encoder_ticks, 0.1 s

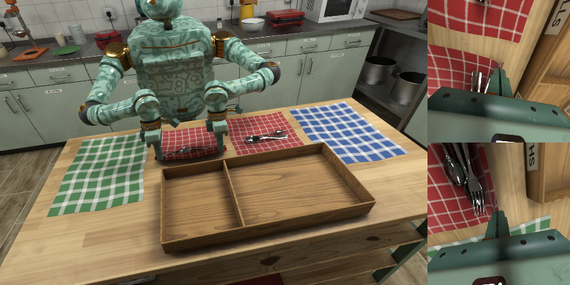R joints 76 25 -60 98 108 -133 21, 554 -117 46, 16 0 -99, 99 -3 16, 2. L joints 91 29 -80 96 108 -111 9, 561 114 44, 16 0 -99, 99 -4 16, 2. Torso joints 226. Base. Camera 1206 -14 606, -76 12 -63, 21 98 -6
2918,2331,1367,3166,3276,532,2289,2,3086,2373,1138,3141,3273,783,2154,2,226,0,0,2048

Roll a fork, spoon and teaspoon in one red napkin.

2910,2352,1361,3235,3247,539,2321,5,3087,2398,1132,3213,3235,790,2197,4,226,0,0,2048
